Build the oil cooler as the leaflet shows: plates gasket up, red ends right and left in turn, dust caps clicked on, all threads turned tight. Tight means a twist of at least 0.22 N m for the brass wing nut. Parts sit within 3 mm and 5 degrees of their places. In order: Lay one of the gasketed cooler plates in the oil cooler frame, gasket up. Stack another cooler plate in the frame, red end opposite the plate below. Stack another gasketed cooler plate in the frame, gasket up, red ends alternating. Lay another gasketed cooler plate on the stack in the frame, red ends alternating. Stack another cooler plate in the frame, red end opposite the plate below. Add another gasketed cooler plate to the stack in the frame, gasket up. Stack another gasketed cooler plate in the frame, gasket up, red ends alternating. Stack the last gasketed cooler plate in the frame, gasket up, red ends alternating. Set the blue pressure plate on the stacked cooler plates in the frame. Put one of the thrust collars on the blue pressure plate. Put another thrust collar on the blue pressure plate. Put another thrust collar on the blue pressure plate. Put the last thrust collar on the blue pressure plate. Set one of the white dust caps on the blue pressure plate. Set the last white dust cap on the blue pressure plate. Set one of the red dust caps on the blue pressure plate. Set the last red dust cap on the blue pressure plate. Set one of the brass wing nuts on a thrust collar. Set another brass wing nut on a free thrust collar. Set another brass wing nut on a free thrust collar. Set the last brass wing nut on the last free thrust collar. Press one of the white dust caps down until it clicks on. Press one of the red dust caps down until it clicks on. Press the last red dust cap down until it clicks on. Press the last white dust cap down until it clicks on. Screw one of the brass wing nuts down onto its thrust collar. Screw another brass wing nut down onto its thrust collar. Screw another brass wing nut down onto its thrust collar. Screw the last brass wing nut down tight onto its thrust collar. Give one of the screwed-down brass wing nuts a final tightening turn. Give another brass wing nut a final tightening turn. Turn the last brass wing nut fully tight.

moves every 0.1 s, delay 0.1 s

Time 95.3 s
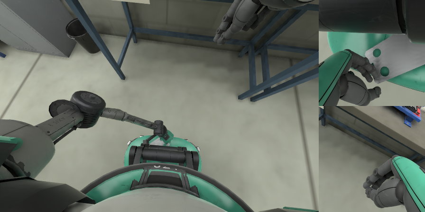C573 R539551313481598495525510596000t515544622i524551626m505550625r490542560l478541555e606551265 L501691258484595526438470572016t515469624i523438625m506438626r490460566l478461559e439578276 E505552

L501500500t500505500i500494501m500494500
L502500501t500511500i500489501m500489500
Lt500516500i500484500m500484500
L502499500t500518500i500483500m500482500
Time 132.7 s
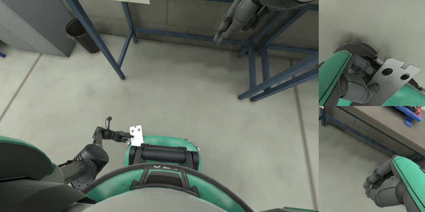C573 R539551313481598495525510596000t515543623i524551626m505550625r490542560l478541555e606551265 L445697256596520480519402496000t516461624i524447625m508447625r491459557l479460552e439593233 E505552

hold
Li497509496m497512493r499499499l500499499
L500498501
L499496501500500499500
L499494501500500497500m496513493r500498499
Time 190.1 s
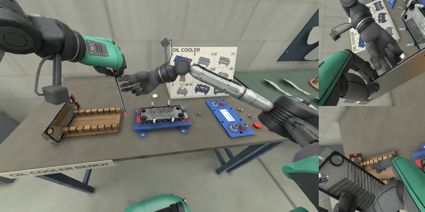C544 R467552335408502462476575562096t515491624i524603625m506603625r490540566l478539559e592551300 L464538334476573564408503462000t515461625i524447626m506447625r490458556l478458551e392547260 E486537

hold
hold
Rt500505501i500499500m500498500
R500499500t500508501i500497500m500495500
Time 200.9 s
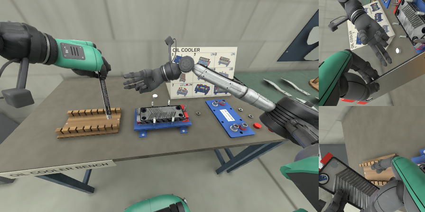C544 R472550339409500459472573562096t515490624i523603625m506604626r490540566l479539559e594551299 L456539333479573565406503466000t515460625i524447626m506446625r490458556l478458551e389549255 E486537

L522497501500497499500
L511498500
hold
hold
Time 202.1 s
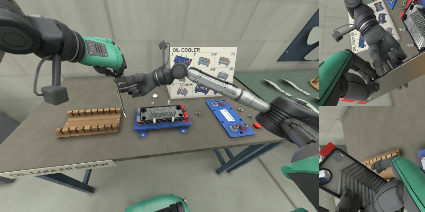C544 R465551334407499463474574562096t515490624i523603625m506604626r490540566l479539559e592551300 L464538334477573564407504463000t515460625i524447626m506446625r490457556l478458551e393548260 E486537

Rt500504501i501497501m500498500
Rt500507500i501495500m500496499
Rm500496500
Rt500504500m500495500
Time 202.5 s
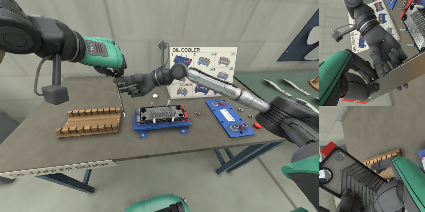C544 R465552335407499463474574562089t515496625i524599626m506601625r490540566l479539559e592551300 L464538334477573564407504463000t515460625i524447626m506446625r490457556l478458551e393548260 E486537

Rt500505500i500496499m500494500
Rt500506500i500495500
Rt500501500i500497500m501495500
Rt500507501i500497501m500497500r500500499
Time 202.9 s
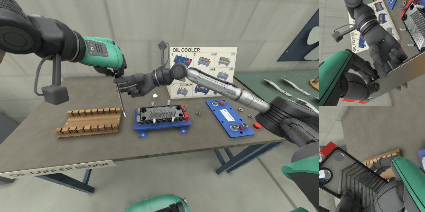C544 R465552335407499463474574562083t515498624i524596625m506596625r490540566l479539559e592551300 L464538334477573564407504463000t515460625i524447626m506446625r490457556l478458551e393548260 E486537

Rt500514501i499494501m500494500r500500497l500500498
Rt500521501i499491501m500492500
Rr500500497l501500497
Rt501520500i499489501m500490500r500500497l501501497
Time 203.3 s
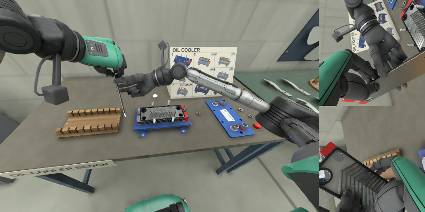C544 R465552335407499463474574562081t515500624i524596625m506596625r490540564l479539558e592551300 L464538334477573564407504463000t515460625i524447626m506446625r490457556l478458551e393548260 E486537

hold
Rr500500497l500500498
Rr500500497l500500498
hold
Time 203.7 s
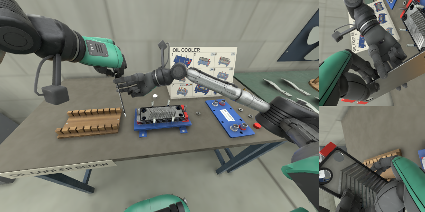C544 R465552335407499463474574562080t515500624i524596625m506596625r490540560l479539554e592551300 L464538334477573564407504463000t515460625i524447626m506446625r490457556l478458551e393548260 E486537

Ri500489501r500501497l500501498
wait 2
Rr500501499l500501499 L500500499t501491497i498506498m500504498
Lt500501500i500501500m500501500
L500500500i500499500m500499500
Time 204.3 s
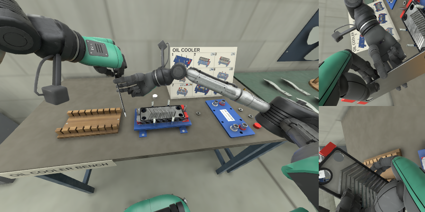C544 R465552335407499463474574562080t515500624i524596625m506596625r490541557l478541552e592551300 L464538334477573564407504463000t515460625i524447626m506446625r490457556l478458551e393548260 E486537

Rr499501499l500501499 Lt500501500i500498500m500498500
Lt500501500i500498500m500497500
Lt500502500i500497500m500497500
Lt500508500i500492500m500492500r500502503l501502502
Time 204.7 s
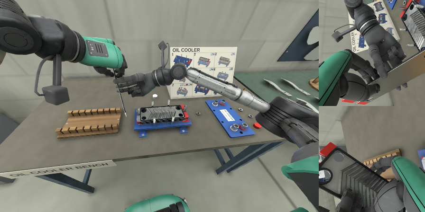C544 R465552335407499463474574562080t515500624i524596625m506596625r490542556l478542551e592551300 L464538334477573564407504463004t515463625i524444626m506443626r490457556l478458551e393548260 E486537

Lm500494500r500503504l500501503
Lr500502506l501502506
Lt500502500l500501504
hold
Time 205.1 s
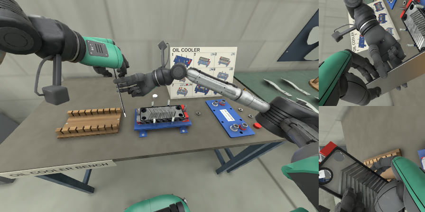C544 R465552335407499463474574562080t515500624i524596625m506596625r490542556l478542551e592551300 L464538334477573564407504463018t515470625i524437626m506437626r490460561l478460555e393548260 E486537

Lr500500502l500500502
Lr500500502
hold
L501497497r500500502l501500501
Rt502519501r500501500 L503493494
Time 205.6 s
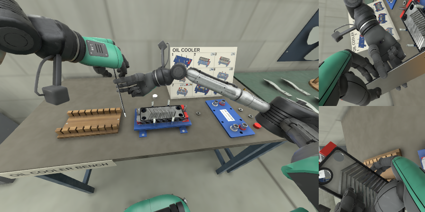C544 R465552335407499463474574562080t515500624i524596625m506596625r490542556l478542551e592551300 L464538334477573564407504463019t515470625i524436626m506437626r490460564l478460558e393548260 E486537

L506486489l500500501
L510479484r500500501l500501501
R509501501505498494500 L501478479
R524504503513494484500 L481483477
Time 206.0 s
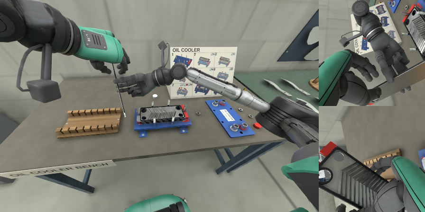C544 R467552335407502462476573564081t515500624i524596625m506596625r490543556l478542551e592551300 L466531328477573564407504463019t515470625i524436626m506437626r490460566l478461559e393544262 E486537

R535506503520492476500 L467491479499498499500
R538506503522491473500e514473498 L464498484496494496500
R537507502522490472500 L467505492491489493500
R536508503522490472500 L472513501487485490500e491500484
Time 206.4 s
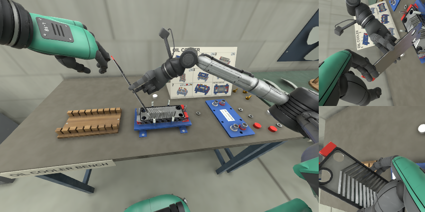C544 R482557336422546459491558581081t515500624i524596625m506596625r490543556l478542551e598541299 L452530321476578558411507455019t515470625i524436626m506437626r490460566l478461560e386544252 E486537

R533509502522490473500 L475517508485482488500
R529509501523490473500 L476520510484480486500
R525510500523490472500 L476521511484479486500
R521511500522491472500 L476522511484479486500
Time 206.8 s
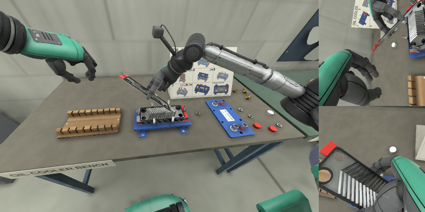C544 R496563337453583471496531595081t515500624i524596625m506596625r490543556l478542551e599535299 L442539324481593532429509431019t515470625i524436626m506437626r490460566l478461560e384546248 E486537

R519512499522491473500 L476522511484479486500
R518514499521491474500 L476522511484479486500
R515518499518492478500 L479518509486481488500
R511523499513494483500 L483514507489486491500
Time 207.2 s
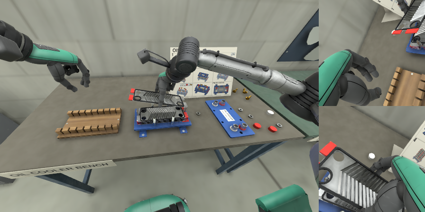C544 R505570338489599494490504599081t516500624i524595625m506595625r490543556l478542551e597533300 L433548327495600506454503411019t515470625i524436626m506437626r490460566l478461560e384548247 E486537

R507523499508497489500e500502501 L489509505493491494500
R503519499 L496504502
R501512499
hold
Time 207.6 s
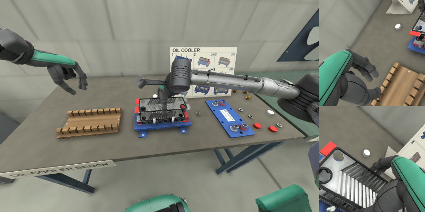C544 R508578338499600501487499599081t516500624i524595625m506595625r490543556l478542551e596534301 L430550328500600500461500408019t515470625i524436626m506437626r490460566l478461560e384549247 E486537

hold
hold
R499504500501499499500
R500509499
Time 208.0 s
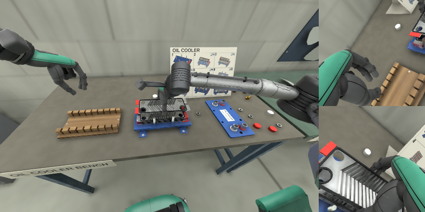C544 R507579338499600502487498599081t516500624i524595625m506595625r490543556l478542551e596535301 L430550328500600500461500408019t515470625i524436626m506437626r490460566l478461560e384549247 E486537

R500512499
R500513500
R500515500
R500518500
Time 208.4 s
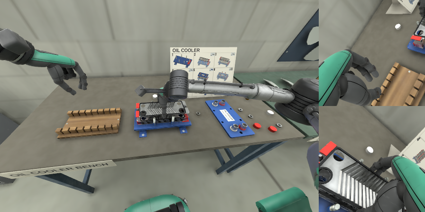C544 R507584338500600502486498599081t516500624i524595625m506595625r490543556l478542551e596537300 L430550328500600500461500408019t515470625i524436626m506437626r490460566l478461560e384549247 E486537

R500515500
R500510499
R500504500
R500501500t500515501i500492501m499493500
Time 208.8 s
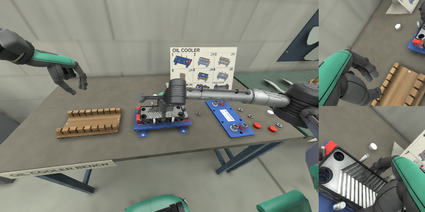C544 R507590338500600502486498599081t516500624i524595625m506595625r490543556l478542551e596540300 L430550328500600500461500408019t515470625i524436626m506437626r490460566l478461560e384549247 E486537

Rt500505500i500497500m500498500
Rt500499500i500501500m500501500
Rt500499500
Rt500498500i500502500m500502500
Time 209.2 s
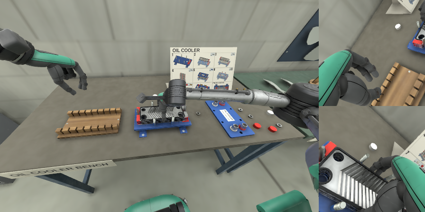C544 R507590338500600502486498599084t516497624i524597625m506597625r490543556l478542551e596540300 L430550328500600500461500408019t515470625i524436626m506437626r490460566l478461560e384549247 E486537

Rt500498500i500502500m500503500
Rt500495500i500505500m500506500r500499501l500499501
Rt500494500i500506500m500506500r500500503
Rr500499504l500499504
Rr500497505l501498506
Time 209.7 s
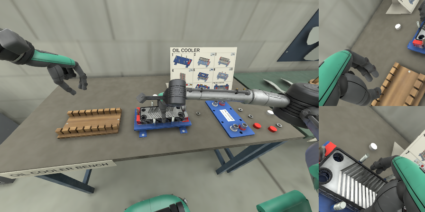C544 R507590338500600502486498599096t516491624i524603625m506603625r490542558l478541552e596540300 L430550328500600500461500408019t515470625i524436626m506437626r490460566l478461560e384549247 E486537

Ri499500500r500498506
Rr500500504l501500503
R500499500r500501503l500500502
R500496500r500500502l500500502
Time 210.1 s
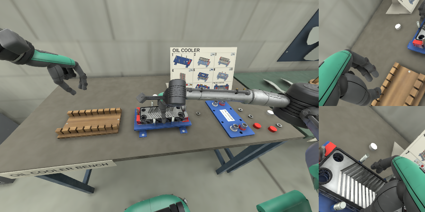C544 R507590338500600502486498599096t516490624i524604625m506604625r490541564l478540557e596540300 L430550328500600500461500408019t515470625i524436626m506437626r490460566l478461560e384549247 E486537

R500490499
R500477499
R500465499r500500501e498484503
R499463499
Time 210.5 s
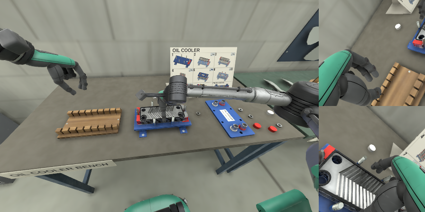C544 R507585338500600502487498599096t516490624i524604625m506604625r490540565l478539559e596538300 L430550328500600500461500408019t515470625i524436626m506437626r490460566l478461560e384549247 E486537

R499468499
R499477500
R500485500
R500492500
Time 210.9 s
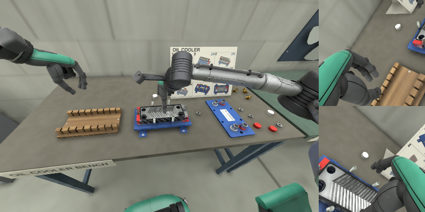C544 R507571337500600502486498599096t516490624i524604625m506604625r490540566l478539559e596532301 L430550328500600500461500408019t515470625i524436626m506437626r490460566l478461560e384549247 E486537

hold
hold
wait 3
R500501500
hold
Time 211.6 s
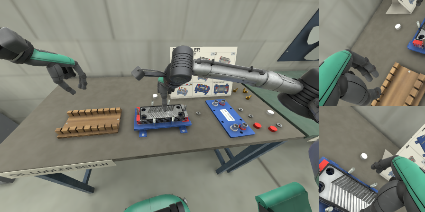C544 R507570338500600502486498599096t516490624i524604625m506604625r490540566l478540559e595532301 L430550328500600500461500408019t515470625i524436626m506437626r490460566l478461560e384549247 E486537

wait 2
B500499500
B499494499
B499488498
L502499500 B498480497
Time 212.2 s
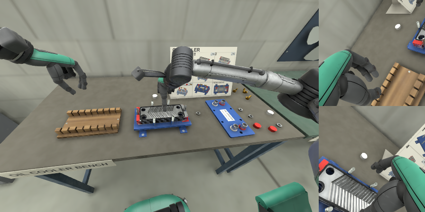C544 R507570338500600502486498599096t516490624i524604625m506604625r490540566l478540559e597532302 L431550328500600500461500408019t515470625i524436626m506437626r490460566l478461560e386549247 E486537

B498474497
B497468496
B497463495
B496457494
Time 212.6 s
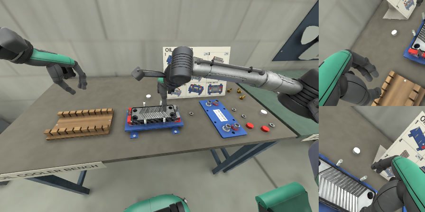C544 R507570338500600502486498599096t516490624i524604625m506604625r490540566l478540559e598532302 L430550328500600500461500408019t515470625i524436626m506437626r490460566l478461560e386549247 E486537

B496452493
B496448492
B495445492
B495442492
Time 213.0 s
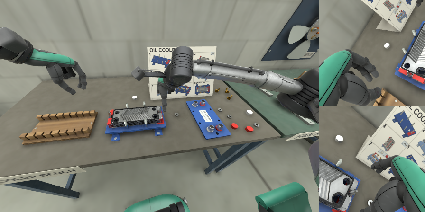C544 R507570338500600502486498599096t516490624i524604625m506604625r490540566l478540559e599532302 L430550328500600500461500408019t515470625i524436626m506437626r490460566l478461560e387549248 E486537

B494439492
B494437491
B494437491
B495437491
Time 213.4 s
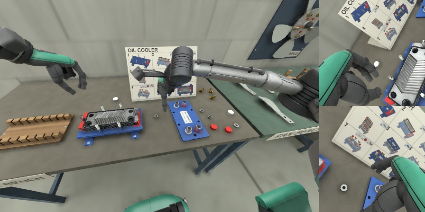C544 R507570338500600502486498599096t516490624i524604625m506604625r490540566l478540559e599532302 L430550328500600500461500408019t515470625i524436626m506437626r490460566l478461560e388549248 E486537

B495437491
B494438491
B494441492
B495444492
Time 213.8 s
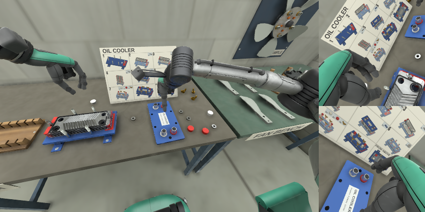C544 R507570337500600502486498599096t516490624i524604625m506604625r490540566l478540559e599532301 L430550328500600500461500408019t515470625i524436626m506437626r490460566l478461560e387549247 E486537

B496447492
B496450493
B496455494
B496461495
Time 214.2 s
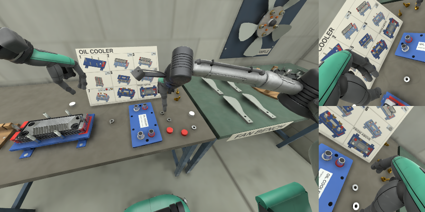C544 R507570337500600502486498599096t516490624i524604625m506604625r490540566l478540559e598532301 L430550328500600500461500408019t515470625i524436626m506437626r490460566l478461560e386549247 E486537

B497466495
B498472496
B498478497
B499485498
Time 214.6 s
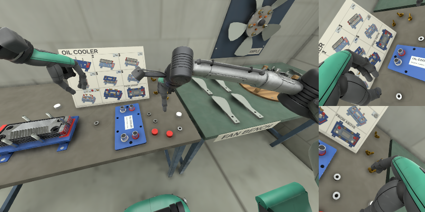C544 R507570338499600502486498599096t516490624i524604625m506604625r490540566l478540559e596532301 L430550328500600500461500408019t515470625i524436626m506437626r490460566l478461560e384549247 E486537

B499491499
hold
hold
hold
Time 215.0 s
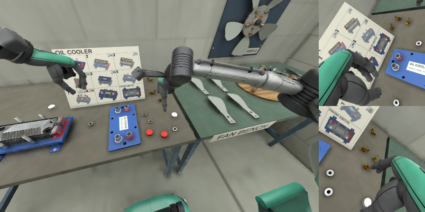C544 R507570338499600502486498599096t516490624i524604625m506604625r490540566l478540559e595532301 L430550328500600500461500408019t515470625i524436626m506437626r490460566l478461560e384549247 E486537

hold
hold
hold
hold
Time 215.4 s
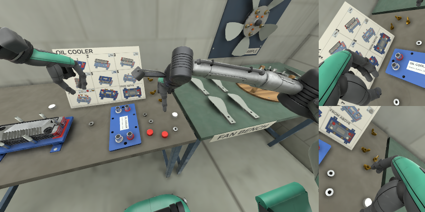C544 R507570338500600502486498599096t516490624i524604625m506604625r490540566l478540559e595532301 L430550328500600500461500408019t515470625i524436626m506437626r490460566l478461560e384549247 E486537

hold
E501499
E515499
E543500
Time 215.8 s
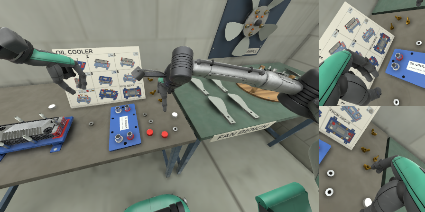C544 R507570337500600502487498599096t516490624i524604625m506604625r490540566l478540559e596532301 L431550328500600500461500408019t515470625i524436626m506437626r490460566l478461560e384549247 E486537

E578500
E608500
E627500
E629500
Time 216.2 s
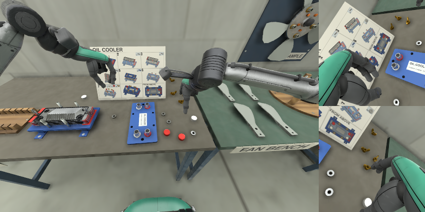C544 R541570330500600502518498598096t516490624i524604625m506604625r490540566l478540559e614532268 L465550345500600500434500425019t515470625i524436626m506437626r490460566l478461560e396549283 E505537

E615500
E585500
hold
hold
